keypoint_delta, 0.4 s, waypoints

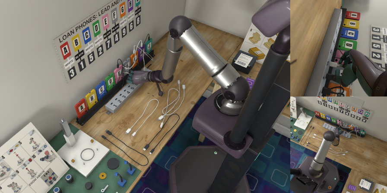R -73 1100 1086, -44 49 75, -89 -11 -45, 10, tips 18 29 107, 18 64 108, 6 44 74, -10 40 66, -21 39 59. Base. Camera 1168, 0 76 65, 100 0 0

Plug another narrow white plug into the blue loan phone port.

R491445370579556470564557488t500500500i500500500m500500500r500500500l500500500
